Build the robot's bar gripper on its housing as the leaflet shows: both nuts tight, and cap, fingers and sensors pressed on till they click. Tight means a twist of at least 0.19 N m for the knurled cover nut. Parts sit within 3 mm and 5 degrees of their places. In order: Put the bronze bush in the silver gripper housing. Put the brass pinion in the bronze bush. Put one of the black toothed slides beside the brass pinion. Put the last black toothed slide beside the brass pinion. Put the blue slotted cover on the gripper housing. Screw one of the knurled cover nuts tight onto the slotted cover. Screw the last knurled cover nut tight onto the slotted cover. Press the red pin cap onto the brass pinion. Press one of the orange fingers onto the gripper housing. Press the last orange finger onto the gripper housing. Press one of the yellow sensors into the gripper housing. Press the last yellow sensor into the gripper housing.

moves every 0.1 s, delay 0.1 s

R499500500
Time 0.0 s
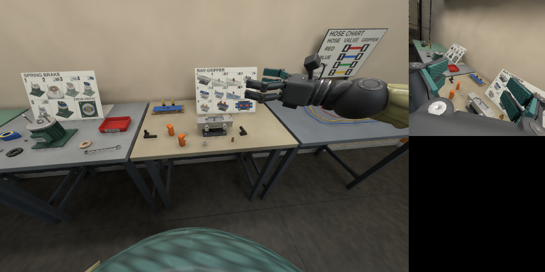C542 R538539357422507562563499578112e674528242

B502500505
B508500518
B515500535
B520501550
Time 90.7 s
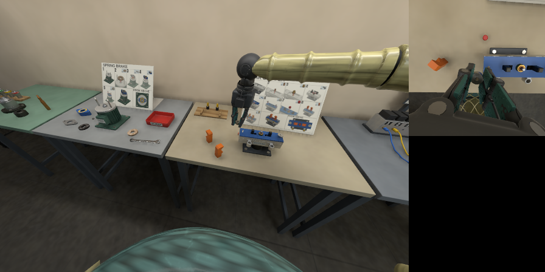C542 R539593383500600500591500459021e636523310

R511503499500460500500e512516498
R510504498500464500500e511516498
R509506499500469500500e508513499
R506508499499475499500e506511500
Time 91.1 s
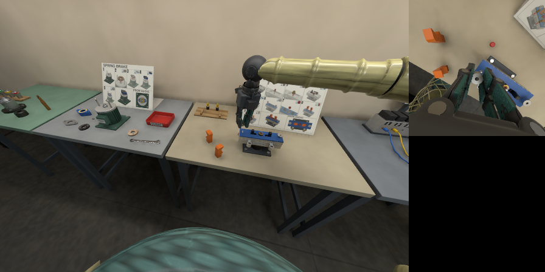C542 R544595382499600500599501516021e641530309

R504508500500481499500e504510501
R503508500500490500500e503507500
R501507500500497500500
R500504500500499500500
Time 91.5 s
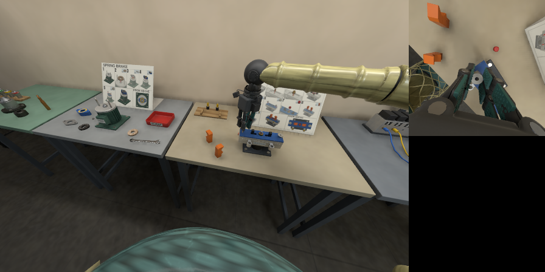C542 R547598382500600500590500544021e643534309

hold
hold
R500501500
R500504501
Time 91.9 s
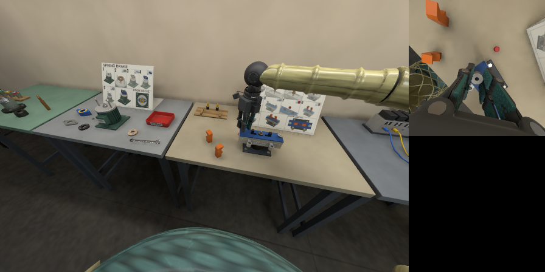C542 R547600382500600500590500544021e643534309

R500505501
R500504500
R500504499
R500505500
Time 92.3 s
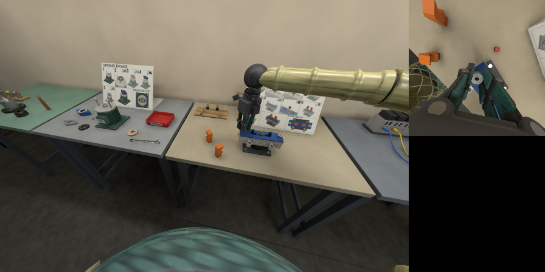C542 R547602382500600500590500544021e643535309

R500506500
R499506500
R499504500
hold
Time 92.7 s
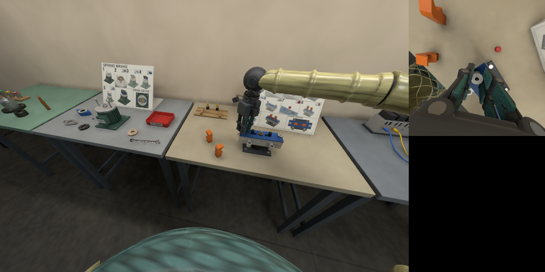C542 R547604382500600500590500544021e643536310

hold
R500500500500521500500e500498499
R500500500500542500500
R499500500500551500500e497488497
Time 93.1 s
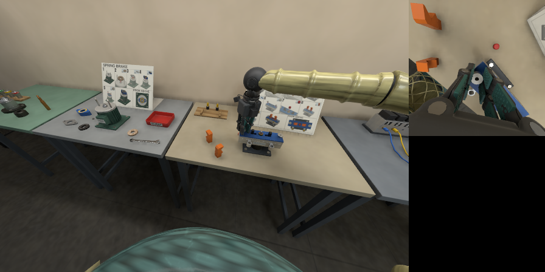C542 R547604382500600500597500524021e643536310

R499500501500553500500
R499500501500553500500e496486497
R499500500501553500500
R500500500500553500500e495486497
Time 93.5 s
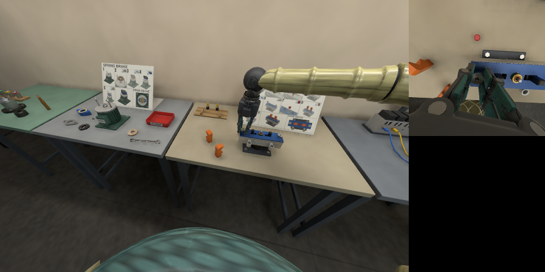C542 R547604382500600500585500448021e641530309

R500500500500553500500
R500500500500553500500e494485497
R499500501500553500500
R499500501500553500500e492483496
